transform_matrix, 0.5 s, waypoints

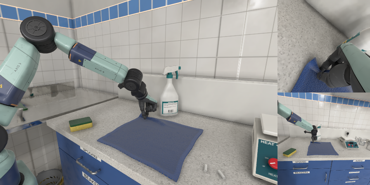R 234 568 907, 0 0 -100, 1 100 0, 0, tips 15 40 125, 16 55 127, 6 43 71, -10 40 63, -21 39 56. Camera 634 -13 1202, -59 77 -23, 80 61 -1
matrix: -1.000 0.006 0.001 0.234 0.006 1.000 0.002 0.568 -0.001 0.002 -1.000 0.907; gripper: 0.000; thumb: 0.015 0.040 0.125; index: 0.016 0.055 0.127; middle: 0.006 0.043 0.071; ring: -0.010 0.040 0.063; little: -0.021 0.039 0.056

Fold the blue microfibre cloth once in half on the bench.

matrix: -1.000 -0.007 0.001 0.236 -0.007 1.000 0.001 0.531 -0.001 0.001 -1.000 0.956; thumb: 0.020 0.076 0.105; index: 0.024 0.017 0.105; middle: 0.006 0.044 0.065; ring: -0.010 0.041 0.058; little: -0.021 0.040 0.053
